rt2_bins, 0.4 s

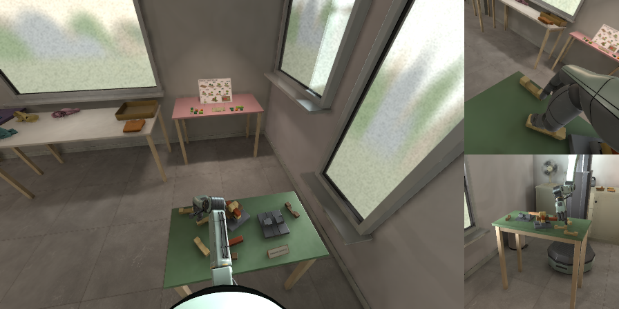R 628 158 831, -8 24 -97, 93 36 2, 25, tips 20 26 148, 20 86 150, 8 53 90, -14 48 80. Base. Head -4 40. Camera 115 -5 1683, 76 -5 -64, -6 -100 0

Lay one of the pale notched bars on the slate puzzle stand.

0 124 129 130 78 107 132 200 128 128 128 128 128 128 128 128 128 128 128 128 128 128 128 128 128
